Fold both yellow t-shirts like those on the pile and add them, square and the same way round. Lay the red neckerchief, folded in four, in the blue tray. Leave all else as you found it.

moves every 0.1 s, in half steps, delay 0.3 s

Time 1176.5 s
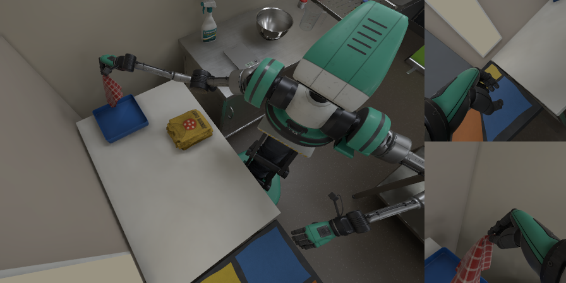C564 R375718449455589501431464563000t515539625i526549625m504550626r487547621l473549609e498697427 L601729261475597491592526529029t515475624i521432626m504431625r487431622l473430609e711665299

hold
hold
hold
R500516496498500498500
R502532492496500496500
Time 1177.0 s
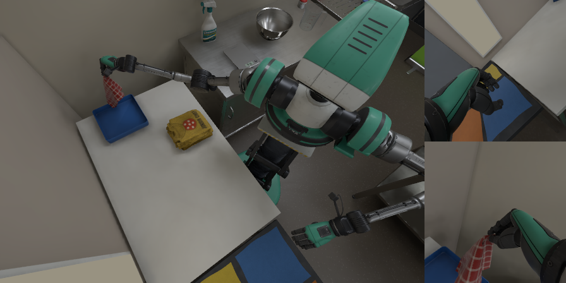C564 R375718449455589502431464563000t515539625i526549625m504550626r487547621l473549609e498697427 L601729260475597492592526529029t515475624i521432626m504431625r487431622l473430609e711665299

R504542486496500496500
R505540480496500496500
R509538474496502496500
R511536468496502496500
R511536464496500496500
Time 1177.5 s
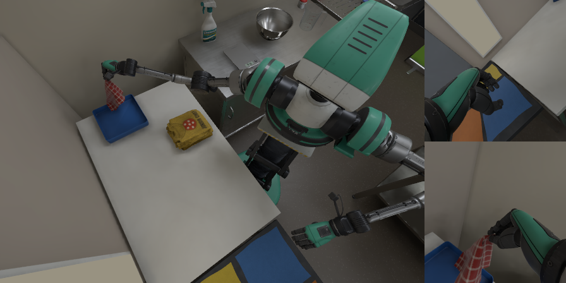C564 R376726446457590499431468564000t515539625i526549625m504550626r487547621l473549609e498699425 L601729261475597491592526529029t515475624i521432626m504431625r487431622l473430609e711665299

R511536462496500496500
R513534462496500496500
R513536460496500496500
R513534460496500496500
R513534460494500496500
